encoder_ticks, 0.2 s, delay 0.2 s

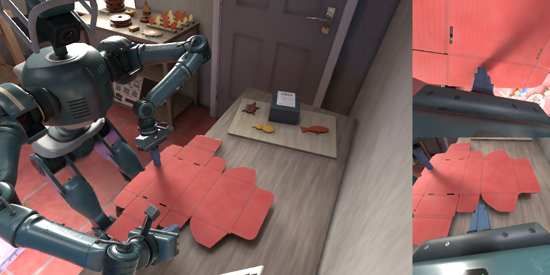R joints 88 41 -96 56 -34 75 -105, 587 -195 85, -1 80 -60, 95 20 25, 0. L joints 104 23 -116 131 -115 62 -67, 346 28 6, 30 -18 -94, -7 -98 17, 0. Torso joints 284. Base. Camera 843 -484 742, -37 65 -66, 86 51 2
3045,2515,957,2685,1663,2897,850,0,3236,2311,727,3535,735,2757,1283,0,284,0,0,2048

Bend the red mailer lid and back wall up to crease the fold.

2939,2480,1021,2576,1808,2857,943,0,3212,2307,710,3521,704,2749,1286,0,284,0,0,2048
